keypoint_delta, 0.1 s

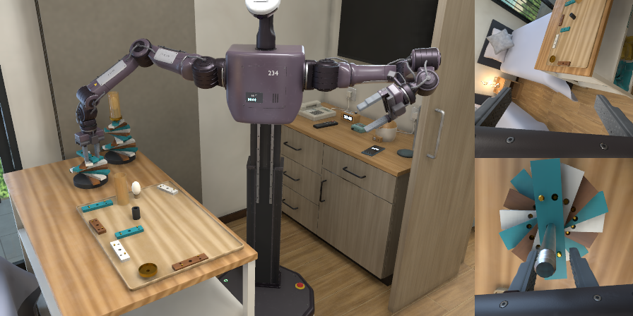R -633 815 1829, -4 100 4, 70 1 72, 40. L 395 478 1362, -86 50 -10, 39 77 51, 110. Base. Camera 951, 0 41 91, 100 0 0

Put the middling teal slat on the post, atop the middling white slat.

R500500500497499496503499503 L500500500 B500500500
